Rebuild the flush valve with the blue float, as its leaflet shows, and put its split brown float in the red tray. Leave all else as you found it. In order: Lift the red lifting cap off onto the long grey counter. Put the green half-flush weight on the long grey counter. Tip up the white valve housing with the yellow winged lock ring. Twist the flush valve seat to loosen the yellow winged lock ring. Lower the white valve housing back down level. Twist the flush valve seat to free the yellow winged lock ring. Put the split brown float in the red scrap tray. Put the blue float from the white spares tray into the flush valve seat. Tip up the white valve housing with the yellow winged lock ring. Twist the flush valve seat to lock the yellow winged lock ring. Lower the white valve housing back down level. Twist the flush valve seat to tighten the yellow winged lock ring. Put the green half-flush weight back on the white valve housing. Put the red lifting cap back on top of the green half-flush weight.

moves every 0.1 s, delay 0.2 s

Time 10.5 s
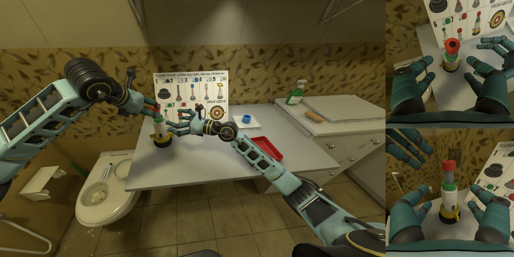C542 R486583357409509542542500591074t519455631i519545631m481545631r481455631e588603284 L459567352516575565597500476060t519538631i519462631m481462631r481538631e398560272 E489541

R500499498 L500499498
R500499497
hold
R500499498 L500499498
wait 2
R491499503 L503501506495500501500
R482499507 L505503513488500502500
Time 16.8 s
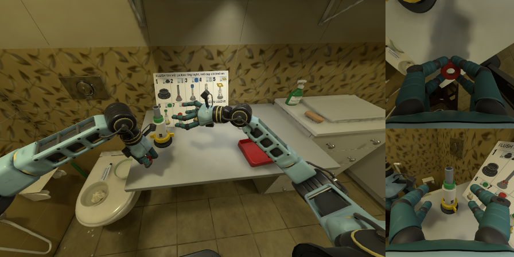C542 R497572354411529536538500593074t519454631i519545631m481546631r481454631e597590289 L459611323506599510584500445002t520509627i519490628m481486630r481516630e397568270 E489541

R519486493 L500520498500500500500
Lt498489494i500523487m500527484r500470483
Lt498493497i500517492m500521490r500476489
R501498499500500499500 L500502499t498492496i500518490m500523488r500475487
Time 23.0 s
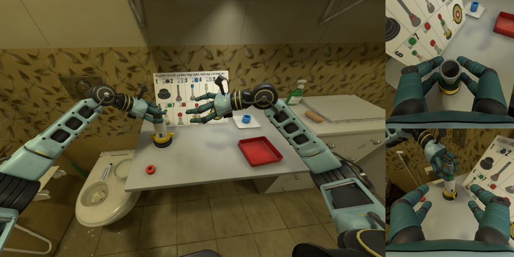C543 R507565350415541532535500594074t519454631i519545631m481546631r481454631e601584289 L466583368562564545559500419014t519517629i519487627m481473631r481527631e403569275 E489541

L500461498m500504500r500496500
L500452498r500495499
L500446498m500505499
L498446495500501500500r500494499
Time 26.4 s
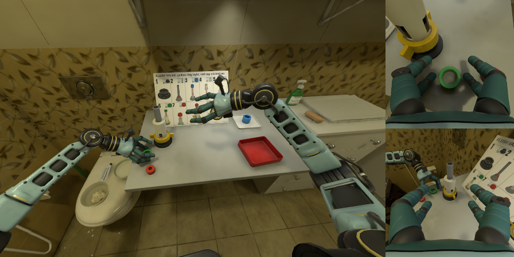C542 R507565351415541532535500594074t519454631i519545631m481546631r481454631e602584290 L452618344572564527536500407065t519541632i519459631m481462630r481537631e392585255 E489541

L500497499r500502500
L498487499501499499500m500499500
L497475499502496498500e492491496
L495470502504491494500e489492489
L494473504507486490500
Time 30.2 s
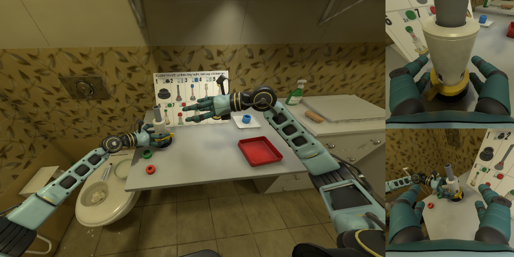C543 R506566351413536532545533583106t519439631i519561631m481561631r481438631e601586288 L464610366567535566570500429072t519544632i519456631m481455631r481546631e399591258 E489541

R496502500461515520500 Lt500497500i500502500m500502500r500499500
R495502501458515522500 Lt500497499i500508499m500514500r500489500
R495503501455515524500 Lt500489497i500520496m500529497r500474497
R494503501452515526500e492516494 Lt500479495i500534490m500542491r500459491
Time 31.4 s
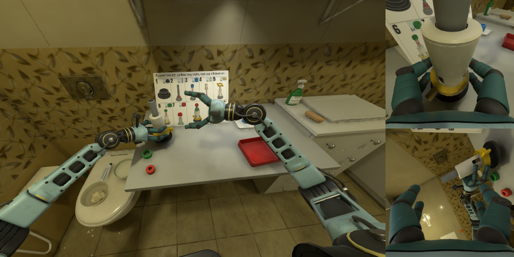C543 R501568353407514534491581442107t519438631i519562631m481562631r481438631e596597283 L464599366566534567574488434045t519531630i519470630m481456631r481544631e396586259 E489541

R493504501431505533500 L501473497484487482500
R493503501431504534500e486514494 L501475497484487482500
R494503501431502534500 L502475497483487482500
R494503501432500533500 L502476497483488482500
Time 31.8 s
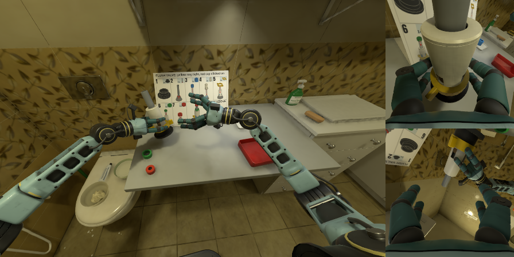C543 R498569354406504534467516407107t519438631i519562631m481562631r481438631e593601282 L464591365563534570577463448045t519531630i519470630m481456631r481544631e395583260 E489541

R494503502434498532500 L502475498483488482500
R494503501435497531500 L502475498484488482500
R494503501437496530500 L502476498484487482500
R494503501440494529500 L502476498483487482500
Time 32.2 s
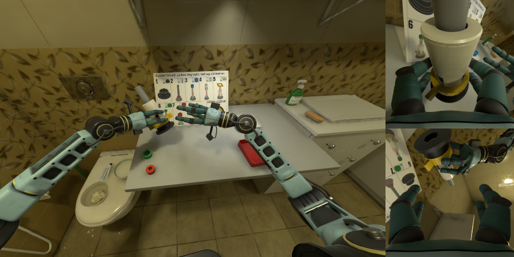C543 R496570355406495534475442423107t519438631i519562631m481562631r481438631e590605280 L465584365561535571574441467045t519531630i519470630m481456631r481544631e394581261 E489541

R494503501443493529500 L502475497483487482500
R494503501446492528500e488509497 L502475497483487482500
R495503501448492526500e489508497 L502476498483487482500
R495502501451491524500 L502475498483487482500
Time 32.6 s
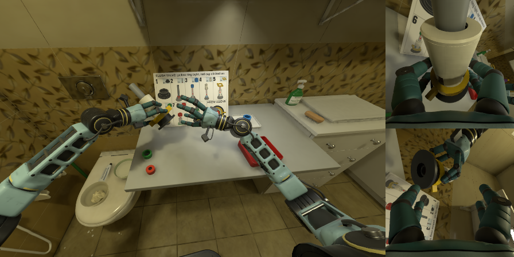C543 R495571355407487533504404472107t519438631i519562631m481562631r481438631e588607279 L465577365557537573564424489044t519531630i519470630m481456631r481544631e395580263 E489541

R496501500454491522500 L502476498483488482500
R497501500457491520500 L502476497484488483500
R498501499459491518500 L502477498485488484500
R498501500461491517500 L502481498487490486500
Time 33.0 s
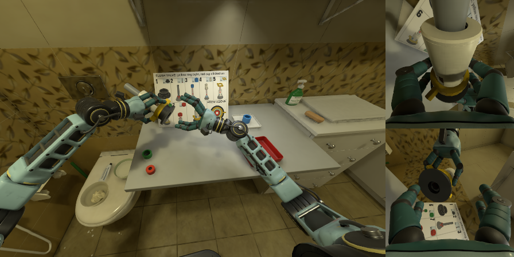C543 R493572356408480533528407523107t519438631i519562631m481562631r481438631e586608278 L466570365555540573548413511044t519531630i519470630m481456631r481544631e397578265 E489541

R498500500463491516500 L501485498490493489500
R498500500466492514500 L500490498
R498500499470492513500 L500494498497498496500
R499500499478494510500
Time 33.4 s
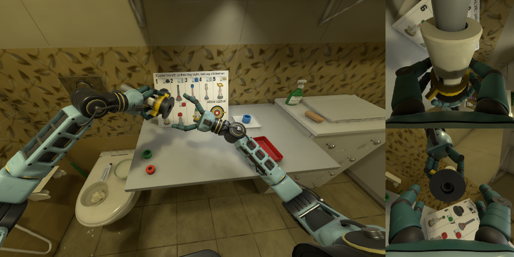C543 R492572356408477533539430560107t519438631i519562631m481562631r481438631e587607279 L466565364554542573535410526044t519531630i519470630m481456631r481544631e398576267 E489541

R500500498486496506500e503496503
R500500499493498503500e505494504
hold
hold
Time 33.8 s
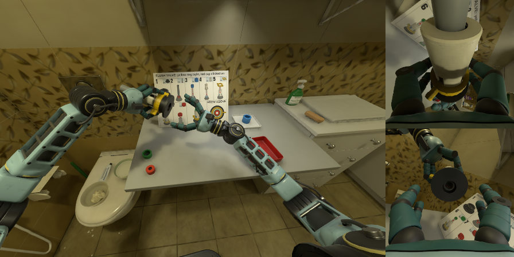C543 R492572356409476533541447574107t519438631i519562631m481562631r481438631e588606280 L466565364554542573534410527044t519531630i519470630m481456631r481543631e398576268 E489541

hold
hold
hold
R492497501501499501500t500502500i500495501m500496501r500504501e495497508
R484495504501497502500t500507502i500488503m500489503r500511503e489495514
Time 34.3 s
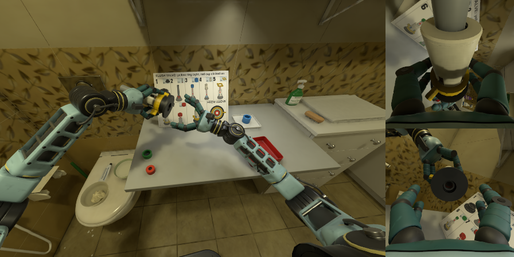C543 R492572356409476533541448575107t519438631i519562631m481562631r481438631e589605280 L466565364554542573534410527044t519531630i519470630m481456631r481543631e398576267 E489541

R476493507t500503500i500495501m500495501r500505501
R473492508501497502500t500507501i500489502m500489502r500511502
R475492507501498501500t500497499i500506498m500505498r500496498
R479493505
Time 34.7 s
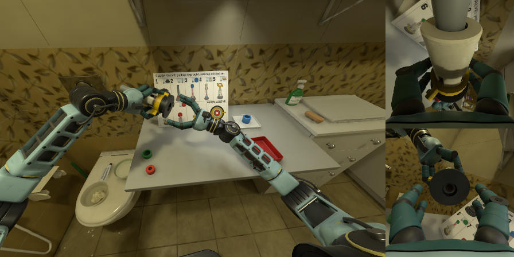C543 R486571358408474530540448575094t519443632i519554633m481554633r481445633e585604285 L466565364554542573534410527044t519531630i519470630m481456631r481543631e398576267 E489541

R486494503i500508498
hold
hold
R500499499
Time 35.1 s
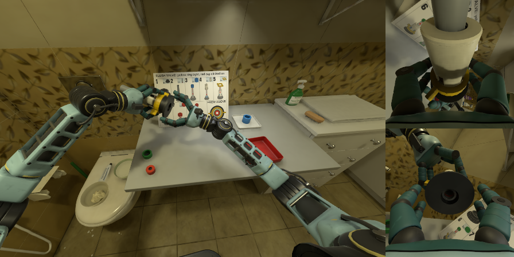C543 R481569360408473529539447576103t519440631i519559631m481559631r481441631e581603288 L466565364554542573534410527044t519531630i519470630m481456631r481543631e398576267 E489541

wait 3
Rt500505500i500494500m500494500r500506500
Rt500511500i500488500m500488500r500512500
Rt500511500i500488500m500488500r500512500
Ri500494500m500494500r500501500
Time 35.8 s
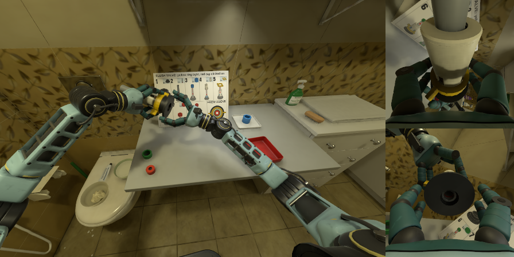C543 R481569360408473529539447576094t519445632i519555631m481555631r481445631e581603288 L466565364554542573534410527044t519531630i519470630m481456631r481543631e398576267 E489541

Rt500506500i500489501m500489501r500511501
Rt500516501i500473500m500472500r500529500
Rt500527499i500458495m500457495r500545494
Ri500458494m500458494r500544493
R500499498501500500500m500458494
R500499499506501498500 L501498499499499500500
R500499499512503496500
R501499499521506494500
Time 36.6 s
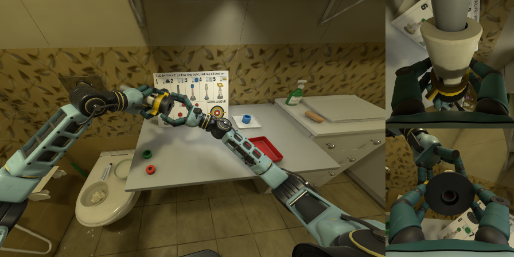C543 R481569360408473529539447575080t519451631i519548632m481549632r481451632e581603288 L466565364554542573534410527044t519531630i519470630m481456631r481543631e398576267 E489541

R501500498529508491500
R500500498539511488500 L500499498498499501500
R500499498548514485500 L500499499497499501500
R500499498557517483500e483513492 L500498499496499501500
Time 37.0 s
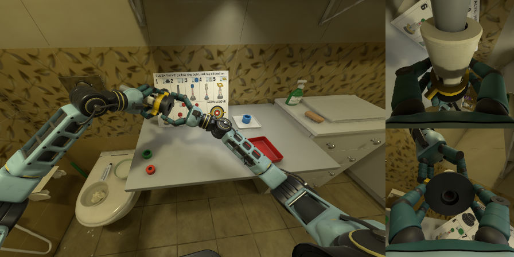C543 R481569360408473529539431561080t520452631i519548632m481549632r481451632e579604287 L466565364554542573534410527044t519531630i519470630m481456631r481543631e398576267 E489541

R501499498563518481500 L501498499496499501500
R501499499566519480500 L501498499496499501500
R501499499568520479500 L500498498497499501500
R501500499569520479500 L500499499497499501500
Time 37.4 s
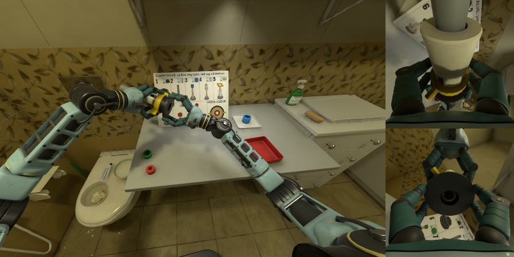C543 R481569360408473529530405505080t519451631i519548632m481549632r481451632e575607285 L466565364553545572534411530044t519531630i519470630m481456631r481543631e399575269 E489541

R501499498569520479500 L500499498497499501500
R501500498569520480500e482508493 L500499498497499501500
R501499498569520480500 L500498498498499501500
R501499499569520480500 L500498499498499501500
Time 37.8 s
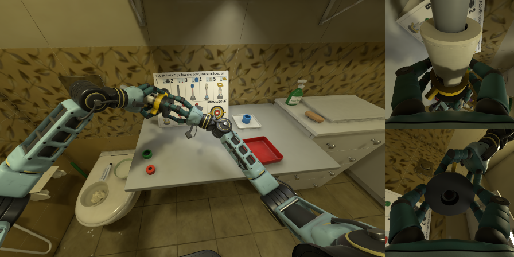C543 R481569360408473528503423436080t519451631i519548632m481548632r481451632e570610283 L466565364551548571535412534044t519531630i519470630m481456631r481543631e399574269 E489541

R501499499568521480500 L500499499498499501500
R501499499568521479500 L500499499497499501500
R502499499568521479500 L500499499497499501500
R502499498569520479500e487504496 L501498499497499501500
